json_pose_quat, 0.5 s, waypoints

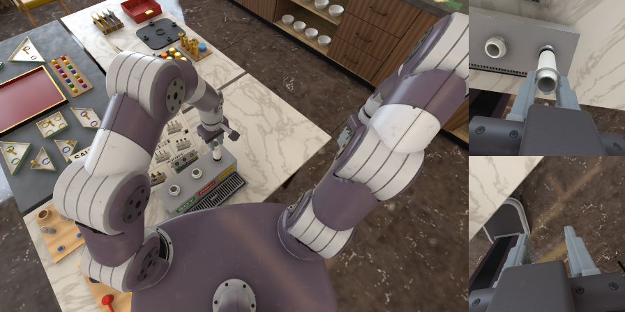R 331 -457 1069, -1 0 -100, 1 -100 0, 48. L 414 -3 1028, 0 1 -100, 54 -84 0, 30. Base. Camera 6 -12 1696, 46 -7 -89, -15 -99 0
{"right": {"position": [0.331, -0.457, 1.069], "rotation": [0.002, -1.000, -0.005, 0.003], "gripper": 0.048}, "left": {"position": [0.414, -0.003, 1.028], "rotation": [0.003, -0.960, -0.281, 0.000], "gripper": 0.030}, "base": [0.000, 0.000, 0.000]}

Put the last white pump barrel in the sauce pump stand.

{"left": {"position": [0.413, -0.003, 0.985], "gripper": 0.024}}
